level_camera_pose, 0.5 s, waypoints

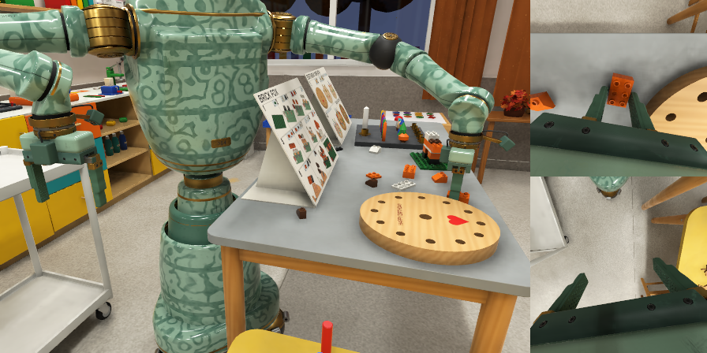R -361 259 596, 0 100 1, 98 0 -19, 110. L 460 349 797, 0 100 0, -52 0 -85, 36. Base. Camera 1110, -1 35 94, 100 1 0
R410565399500600501598500481110 L615587449500600500448500415036 B500500500

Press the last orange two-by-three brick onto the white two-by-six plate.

L615584449500600500447500415000
